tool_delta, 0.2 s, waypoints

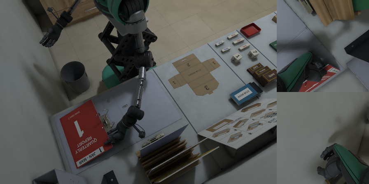R -643 910 867, -25 -25 -94, -65 76 -3, 30, tips 15 24 124, 21 70 125, 4 70 125, -12 70 121, -27 72 109. L -205 977 236, -86 8 -50, -10 -99 1, 0, tips 15 -41 124, 20 -53 125, 5 -52 125, -12 -51 120, -27 -48 108. Base. Camera 1824, -4 88 47, 100 5 0

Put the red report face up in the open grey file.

R500500500500500500501t500499500i500500500r500500500l500500500 L500501500501500499500t506456470i499530482m500510495r501505497l501502499 B500500500
